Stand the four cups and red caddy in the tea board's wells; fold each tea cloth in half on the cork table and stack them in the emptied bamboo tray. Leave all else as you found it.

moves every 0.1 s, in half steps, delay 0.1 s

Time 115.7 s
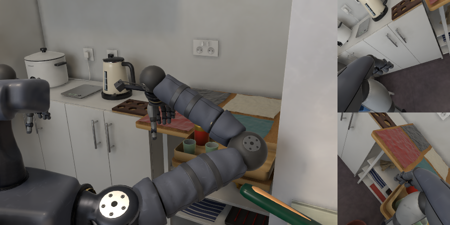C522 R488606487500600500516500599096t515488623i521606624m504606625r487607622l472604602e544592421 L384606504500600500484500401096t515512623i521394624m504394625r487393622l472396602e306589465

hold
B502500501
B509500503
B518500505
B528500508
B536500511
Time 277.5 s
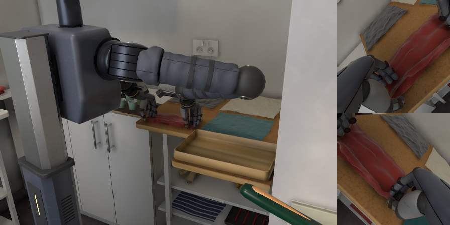C522 R515635554501600504526496597000t517545621i521560625m504559625r487554622l473555609e553563464 L474632576505600506435507424036t515479624i521427625m504428625r487427622l472425609e400590613

hold
L502500502502500498500
L502500502
hold
hold
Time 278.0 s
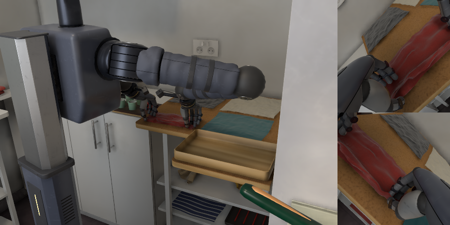C522 R515635554501600504526496597000t517545621i521560625m504559625r487554622l473555609e553563464 L475632576506599508436510424036t515479624i521427625m504428625r487427622l472425609e400590613

L502504502
L502510502
L500510500
L500508500
L500506502
L500506502
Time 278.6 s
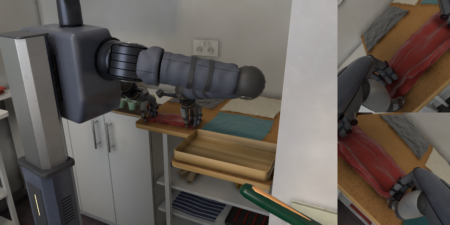C522 R515635554501600504526496597000t517545621i521560625m504559625r487554622l473555609e553563464 L475634577506599508436510424036t515479624i521427625m504428625r487427622l472425609e399591612

hold
L500504500
hold
L500506500
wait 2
Lt500495500i500505500m500508500r500506500l500506500
Lm500510500
L502506502i500505500m500504500r500506500l500506500
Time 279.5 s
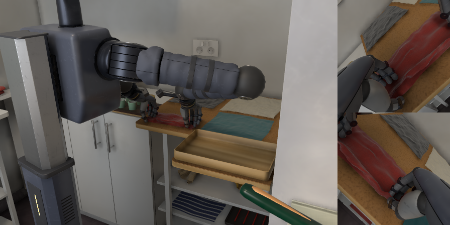C522 R515635553501600504526496597000t517545621i521560625m504559625r487554622l473555609e553563464 L475634577506600508435510424032t514478624i521430625m504432625r487431622l472428609e399591612

Lt501495500i500505500m500503500r500505500l500505500
Lt501495500i500505500
Lt501494500
Lt501493500
L502504504t501494499i500502500
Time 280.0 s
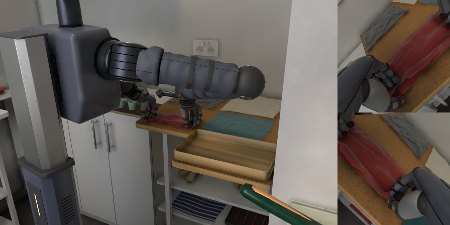C522 R515635553501600504526496597000t517545621i521560625m504559625r487554622l473555609e553563464 L475634576506600507435509424025t514477625i521437625m504437625r488437622l472434609e399591612

Lt502484496i500507498m500504499
Lt503475492i500511496m500506498
L500502500t502478493i500511496m500507498r500507500l500507500
R500504498 Lt501490497i500506499m500504499l500508500
Lt500497499i499504499m500501500r500507499l501507500
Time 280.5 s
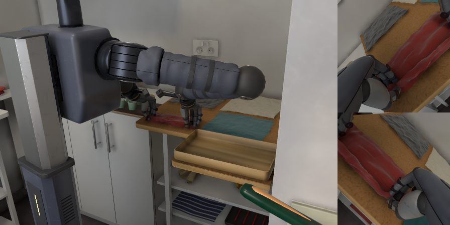C522 R515635553501600504526496597000t517545621i521559625m504559625r487553622l473555609e553563464 L475635577506600508436510424000t516458621i521444623m504444623r487440622l472438609e399591612

Lt500500501i499503500m500500501r500504499l501504500
Lt500502501r500503500l500503500
Lt500504501i500502500r500502500
Lt500497499i500505499m500502500r500502500l500502500
L500502500t501492497i500506498m500503499r500502500
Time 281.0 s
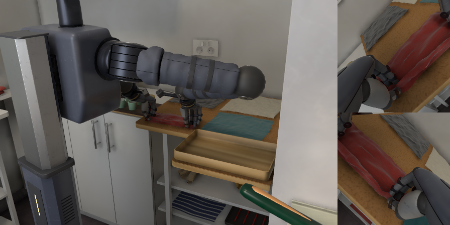C522 R515635553501600504526496597000t517545621i521559625m504559625r487553622l473555609e553563464 L475635577506599508436510424001t515461622i521445624m504444624r487447622l472445609e399591612

L500504500
L500504500t501491497i500506498l500501500
Lr500501500
hold
Li499507498m500502500l500501500
hold
Lt501491497r500501500
Li500507497m500502499l500501500
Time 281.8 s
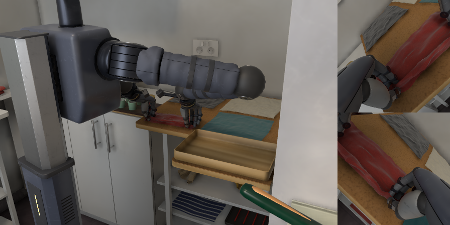C522 R515635553501600504526496597000t517545621i521559625m504559625r487553622l473555609e553563464 L475635577506599508436510424000t516460622i521446625m504447624r487450622l472448609e399591612

L500504502t501490497r500501500
R500502500 L500500502
R502498500 L500496500
R502490504 L502488502498500500500
R502482506 L502480504
R503476510 L504474508498500500500
R507472514 L505472510498500500500
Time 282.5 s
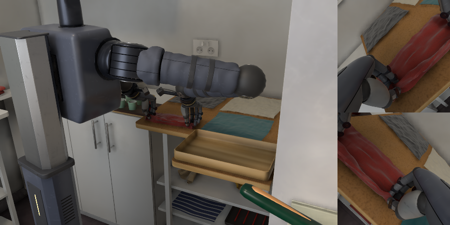C522 R516632554501600503526497597000t517545621i521559625m504558625r487553622l473555609e553562464 L475632577506600507435509424000t516459622i521445625m504447624r487450622l472448609e399590613

R509470516502500502500 L505470514496500500500
R509472518 L507472516
R509474516502500500500 L507474514496500498500
R507478514502500500500 L505478512
R507482512 L503482510e500484508
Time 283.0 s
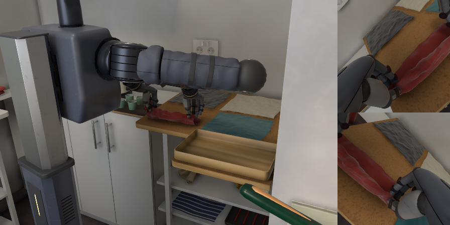C522 R518625559500600505526496597000t517545621i521559625m504558625r487553622l473555609e554558466 L477624581507600504436507424000t516459622i521445625m504447624r487450622l472448609e398586615

R506488508 L504488506
R504494504 L504494504
hold
hold
R498498500 L500498500
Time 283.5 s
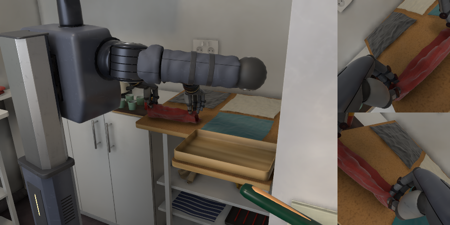C522 R519622560500600505526495597000t517545621i521559625m504558625r487553622l473555609e554558466 L478622582507600504436507424000t516459622i521445625m504447624r487450622l472448609e398584616

R500492502 L500492502498502500500
R504484506 L502484506
R507472512 L505474510
R511462517500502498500 L509464512498500500500
R515454519e503472510 L513454517
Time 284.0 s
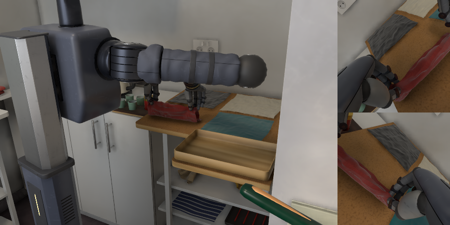C522 R521617563500600505526495596000t517545621i521559625m504558625r487553622l473555609e554555467 L479617584507600502435506424000t516459622i521445625m504447624r487450622l472448609e398582617

R519448521 L515448517498500500500
R523446521498500496500 L517446511496498498500e516470509
R527448519496496492500 L522448505494494496500
R533454518496494492500 L526452499492492496500
R539456516497492490500 L528456491492490494500
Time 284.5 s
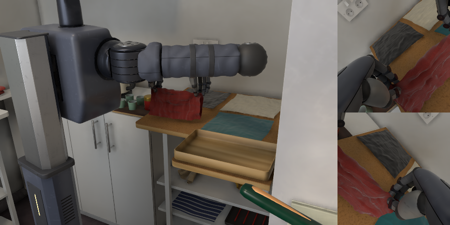C522 R527603568505600503524496597000t517545621i521559625m504558625r487553622l473555609e554547470 L484603587510599498438504422000t516459622i521445625m504447624r487450622l472448609e404575619

R545464514497490490500 L535462484494488494500
R550472511497488490500 L539472480494486494500e551490487
R552480507497486490500 L543480476494484494500e553480487
R554486507497484490500 L543488474494482496500e555470487
R556494505497482490500 L547492472494482496500e557460485
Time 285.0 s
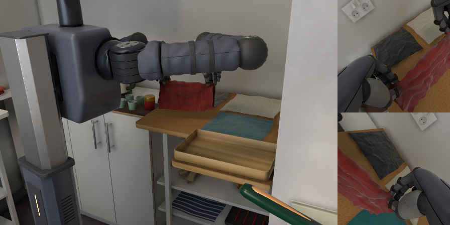C522 R541596571514599501512497599000t517545621i521559625m504558625r487553622l473555609e554543469 L495596581516599494450503414000t516459622i521445625m504447624r487450622l472448609e418570615

R556496505497482490500 L550496470494482496500e557454483
R550496503497486490500 L546496470494484496500e551458481
R542498502498488492500 L537498476496486496500e541464482
R530498502498490494500 L527498483496490496500e531474484
R520500501498494496500 L517498487498492498500e521484489
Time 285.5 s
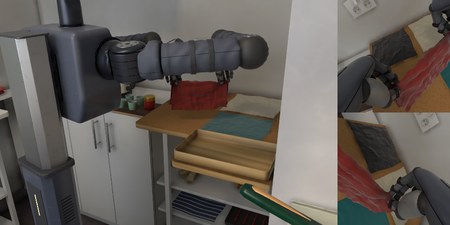C522 R554595572522598501498500600000t517545621i521559625m504558625r487553622l473555609e554543468 L507595574520598492462500407000t516459622i522445625m504447624r487450622l472448609e430560611

R510498503 L508498494e510490495
Le502494500
hold
hold
hold
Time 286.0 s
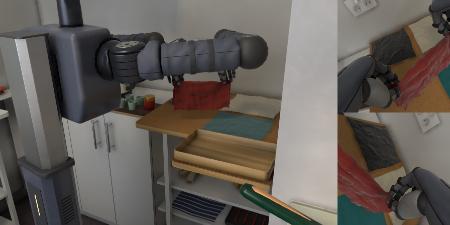C522 R555595572523597501497500600000t517545621i521559625m504558625r487553622l473555609e554543469 L508595574521597492464500407000t516459622i522445625m504447624r487450622l472448609e432559610

hold
hold
hold
L500500500498500500500
hold
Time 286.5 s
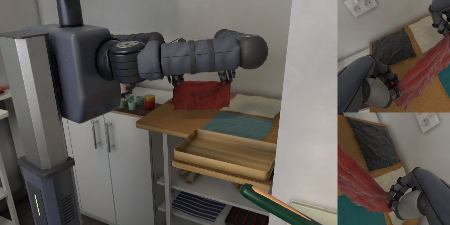C522 R555595572523597501497500600000t517545621i521559625m504558625r487553622l473555609e554543469 L508595574521597492464500407000t516459622i522445625m504447624r487450622l472448609e432559610

hold
hold
hold
hold
B500500496
B500500484
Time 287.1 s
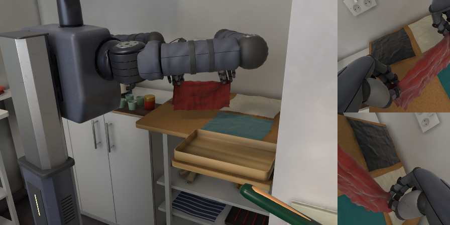C522 R555595572523597500498500600000t517545621i521559625m504558625r487553622l473555609e554543468 L508595574521597491464500407000t516459622i522445625m504447624r487450622l472448609e432559610

B500500468
R502500496 B500500453
R504500492 L502498494 B500500442
R502500494 B500500434
L500500496 B500500430
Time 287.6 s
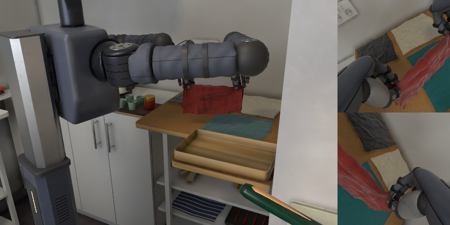C522 R568595545522597496516500599000t517545621i521559625m504558625r487553622l473555609e547543444 L521595555519597488447500415000t516459622i522445625m504447624r487450622l472448609e453559605

B500500429
B500500433
B500500440
L498498502 B500500451
B500500464
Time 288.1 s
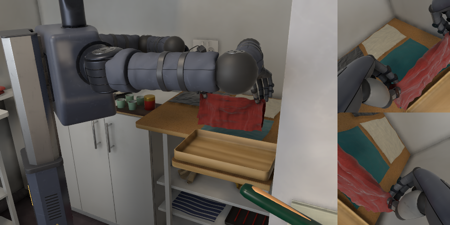C522 R575595508521597491539500592000t517545621i521559625m504558625r487553622l473555609e531543414 L533595528516597484429500430000t516459622i522445625m504447624r487450622l472448609e478559593

B500500479
R498500506 L498500506
R500500506
hold
hold
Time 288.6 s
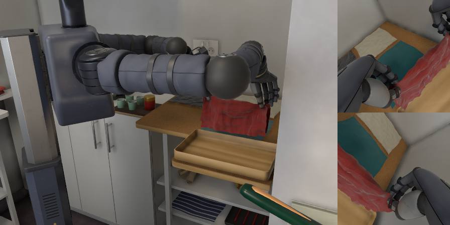C522 R576595503520597490542500591000t517545621i521559625m504558625r487553622l473555609e529543410 L534595525515597483426500432000t516459622i522445625m504447624r487450622l472448609e481559591

hold
hold
hold
hold
R498504500 L500504500e500494502
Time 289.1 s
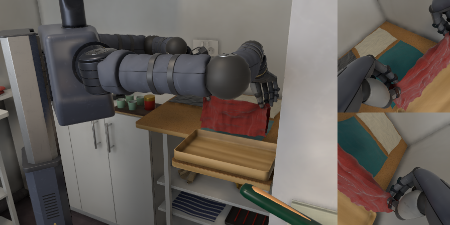C522 R576595503520597490542500591000t517545621i521559625m504558625r487553622l473555609e529543411 L534595525515597483426500432000t516459622i522445625m504447624r487450622l472448609e481559591

R498510496 L498510496e502490498
R498518492 L498518494e502492498
R498524492 L499524490e502496498
R498530492 L499532490e502506494
R497534490 L499536490
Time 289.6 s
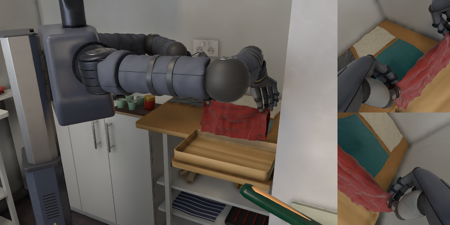C522 R575600501520597491542500591000t517545621i521559625m504558625r487553622l473555609e528545409 L534600523515597483426500432000t516459622i522445625m504447624r487450622l472448609e482558591

R495536486 L497536486
R495536484502500500500 L495536484502500498500
R493536482 L493534482
R491532480504500498500 L491532482502500498500
R489530477 L489530479502500496500
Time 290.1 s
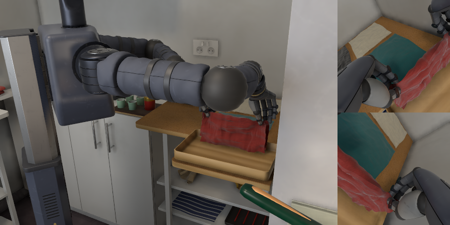C522 R574610497521597492542498591000t517545621i521559625m504558625r487553622l473555609e526549405 L532610519516597484426501432000t516459622i522445625m504447624r487450622l472448609e483564587

R487530477504500498500 L485530477502500496500
R487530475504500498500 L485528475502500498500e507512476
R487528475 L487528475502500498500e507510476
R487528475502500498500 L487528475502500498500e505516476
R485528475 L485528475502502498500e499534474
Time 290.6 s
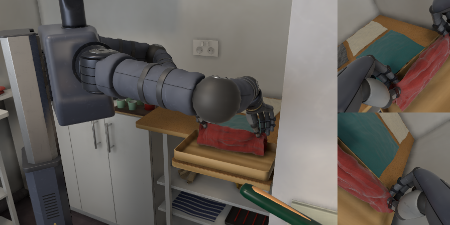C522 R571618490522597495542495591000t517545621i521559625m504558625r487553622l473555609e521552399 L529618512519597486426505433000t516459622i522445625m504447624r487450622l472448609e485568580

R485528475502500500500 L485526475502500498500e495546474
R487526473502500498500 L485526473502500498500e491550474
R485526473502500498500 L485526473e489552473
R485524473 L485524473e487550473
R485524473500500502500 L485524473e485548475
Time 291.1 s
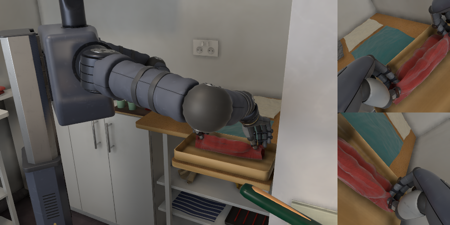C522 R567625483523597497542493591000t517545621i521559625m504558625r487553622l473555609e516554393 L525625505519597488426506433000t516459622i522445625m504447624r487450622l472448609e482581573

R485522471 L485522473498500500500e489534473
R485518475498500500500 L485520473e493526476
R489514477498500500500 L489516477e491524478
R493510484 L491510484e491522484
R495508490 L495506490e491520488
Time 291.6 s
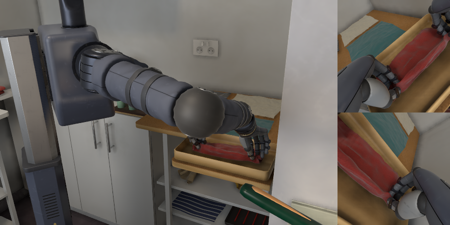C522 R564630476523597496542494591000t517545621i521559625m504558625r487553622l473555609e512554389 L522630498520597487426506433000t516459622i522445625m504447624r487450622l472448609e480589567

R496506496 L496504496
hold
hold
hold
R498498498498500502500t499504499i500492498m500496499r500501500l500501500 L500500498498500502500t501493497i499507498m501501500r500499500l500499500
R498498498496500502500t499496501i500497499m500500499r500505500l500505500 L498500498498500504500t500500499i499501499m500496501r500494500l500494501
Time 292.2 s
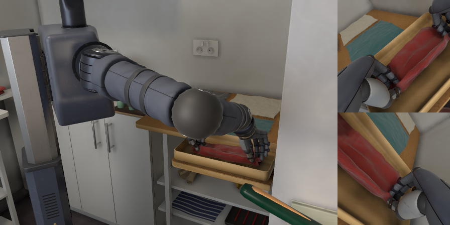C522 R563631476522597495542495591000t517545621i521559625m504558625r487553622l473555609e512554389 L522630498519597487426506433000t516459622i522445625m504447624r487450622l472448609e479591566

R498500496496500502500t498488503i500503500m500504500r500509500l500507500 L496500496496500504500t499508501i500494500m500491501r500488500l500490500
R498500496494500502500t498486503i500505500m500505500r500509500l500507500 L496498494496500506500t499511502i500491500m500490501r500488500l500489500
R496498492492500504500t499489502m500505501l500507500 L496498494496500506500t500511502
R494498492492500504500i500503500 L494500492494500508500t500505501r500496500l501495500
R495498488492500504500t500498500m500501500 L493500490492500508500
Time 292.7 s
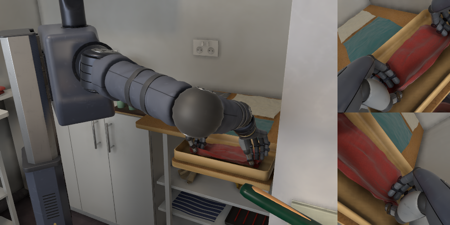C522 R563630474520597490542501591018t515531624i521563625m504563625r487564622l473565609e512554389 L521630496515597483426499433018t515470624i521437625m504437625r487437622l472436609e478592566

R495498488492500506500 L493498490494500508500
R497500488492500506500 L493498490494500506500
R497500490492500504500 L494498492496500506500
R496498494494500502500 L494500494496500504500
R498498496 L496500496498500502500
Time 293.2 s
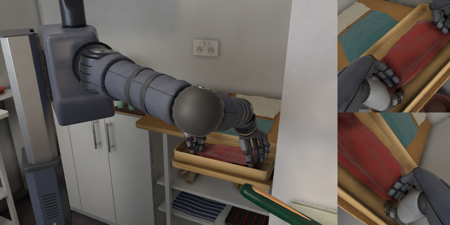C522 R561630470516597482542509590019t515530624i521564625m504564625r487564622l473566609e512553389 L519630493508597478426491433019t515470624i521436625m504436625r487436622l473434609e478593565

R498498498498500500500 L498500498
L498500498500500502500
R500500500
hold
R500498500t500496500i500504500m500504500r500505500l500504500 L500498502t500505500i500495500m500495500r500495500l500495500
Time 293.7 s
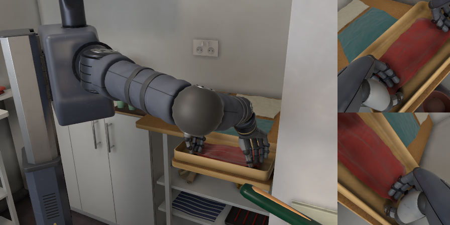C522 R561630470516597481542510590019t515530624i521564625m504564625r487564622l473566609e512553389 L518630492507597477426489433019t515470624i521436625m504436625r487436622l473434609e478593564

R500490502t500488500i500513500m500513500r500513500l500512500 L500488502500500498500t500513500i500487500m500487500r500487500l500487500
R500478502502500500500t500487500i500513500m500513500r500513500l500513500 L500476502t500513500i500487500m500487500r500487500l500487500e510484501
R500462504504500498500 L502462502502500498500e520468503
R504450508504500498500 L504450508502500498500e526452509
R513448527506500500500 L511450529506500498500e529436523
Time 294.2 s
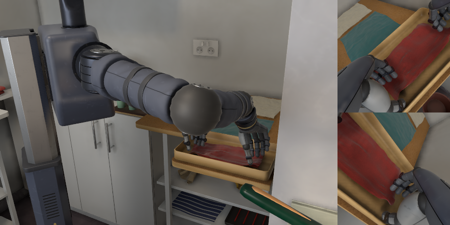C522 R562622471517597483542508590046t515516624i521577625m504578625r487578622l472580610e511551388 L519622493509597478426491433046t515483624i521422625m504423625r487422622l473420609e481587565

R520456547508498502500 L520456549508498498500e526424539
R525470561508498504500 L525468563508498500500e518430549
R529480568506498504500 L527480569508498500500e507440554
R529484570506500504500 L527486569510498501500e503438554
R529484568508500504500 L527484569510496503500e502430548
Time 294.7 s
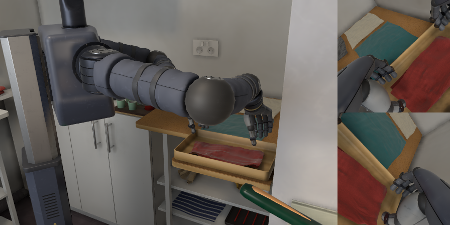C522 R568614487514599490541504591047t515516624i521578625m504578625r487578622l472580609e521550398 L525615510510598486428497431047t515484624i521422625m504422625r487422622l473420609e485569578

R529488568508498502500 L527486569508496502500e493448550
R529492570508498502500 L528490572508498502500e488468545
R526500571508498504500 L526500571508498502500
R526508571506498504500e535500562 L526508571508498502500
R527514569506498504500 L526514571508498502500
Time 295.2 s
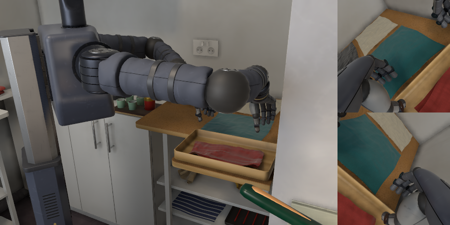C522 R575614507509600497539499592047t515516624i521578625m504578625r487578622l472580609e531551414 L532613530507599493429501429047t515484624i521422625m504422625r487422622l473420609e482560590

R529514568506498504500 L527516569506498502500
R527516567506498504500 L527518569506496502500
R525520567506498504500 L525520569508496502500e483494529
R527520567506498504500 L525518569508498502500e483494527
R527518567506498504500 L527518569506498502500e483498525
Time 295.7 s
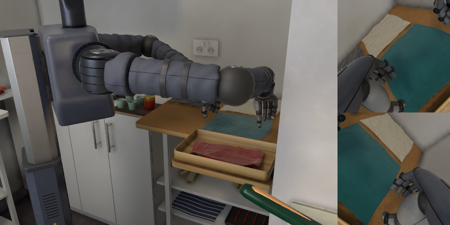C522 R582618525504600502537497593047t515516624i521578625m504578625r487578622l472580609e537555432 L539618549505600500431503428047t515484624i521422625m504422625r487422622l473420609e477560599

R525524565506498502500 L525528565506498502500e483512521
R523534559504498502500 L523534561506498500500e485520515
R518542543502498502500 L518540545504498500500
R513544529 L511544529
R507538516 L505538514
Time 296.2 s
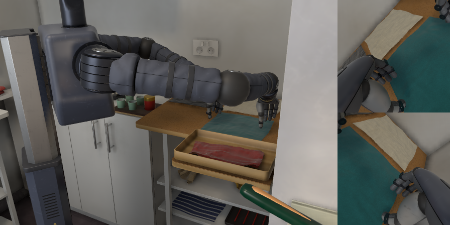C522 R588628540501600504535495593047t515516624i521578625m504578625r487578622l472580609e538563449 L544628564503600504432505427047t515484624i521422625m504422625r487422622l473420609e473564603

R504526508 L504526508
R502512502 L502512504
R500504500
hold
hold
R500500500 L500502498
